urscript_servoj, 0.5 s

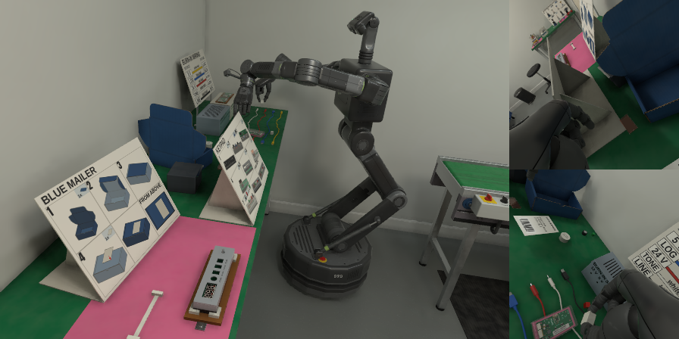R joints 66 51 -55 123 55 -87 48, 452 -174 199, 1 0 -100, 97 24 0, 5, tips 16 32 124, 16 59 126, 6 45 63, -10 43 56, -22 42 51. L joints 106 15 -111 68 -101 100 -56, 589 174 206, 2 -2 -100, -26 -97 1, 46, tips 15 -5 124, 15 -88 125, 7 -43 74, -10 -40 66, -21 -39 60. Torso joints 313. Base. Camera 663 1741 726, -10 -89 -44, -99 7 8
servoj([1.1582, 0.8843, -0.9639, 2.1529, 0.9666, -1.5119, 0.8425]) # right
rq_move(242) # right
set_thumb([0.016, 0.032, 0.124]) # right
set_index([0.016, 0.059, 0.126]) # right
set_middle([0.006, 0.045, 0.063]) # right
set_ring([-0.010, 0.043, 0.056]) # right
set_little([-0.022, 0.042, 0.051]) # right
servoj([1.8561, 0.2698, -1.9372, 1.1947, -1.7645, 1.7398, -0.9707]) # left
rq_move(133) # left
set_thumb([0.015, -0.005, 0.124]) # left
set_index([0.015, -0.088, 0.125]) # left
set_middle([0.007, -0.043, 0.074]) # left
set_ring([-0.010, -0.040, 0.066]) # left
set_little([-0.021, -0.039, 0.060]) # left
set_torso([0.313])
set_base([0.000, 0.000, 0.0000])

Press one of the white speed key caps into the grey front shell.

servoj([1.1580, 0.8848, -0.9635, 2.1544, 0.9668, -1.5121, 0.8436]) # right
rq_move(254) # right
set_thumb([0.017, 0.049, 0.118]) # right
set_index([0.019, 0.042, 0.119]) # right
set_middle([0.006, 0.044, 0.064]) # right
set_little([-0.021, 0.041, 0.052]) # right
servoj([1.6452, 0.1171, -1.9933, 0.7426, -1.8127, 1.6103, -1.1023]) # left
set_little([-0.021, -0.039, 0.059]) # left
set_base([0.000, 0.000, 0.0002])
